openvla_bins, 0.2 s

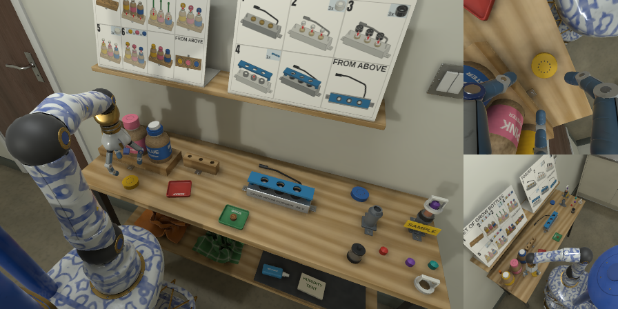R -380 30 959, 0 74 67, -99 11 -11, 82, tips 0 -49 146, 42 24 146, -42 25 146. Base. Camera 747, 0 -75 -66

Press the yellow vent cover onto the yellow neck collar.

130 147 133 127 128 128 148 128 128 128 128 128 128 128 128 128 128 128 128
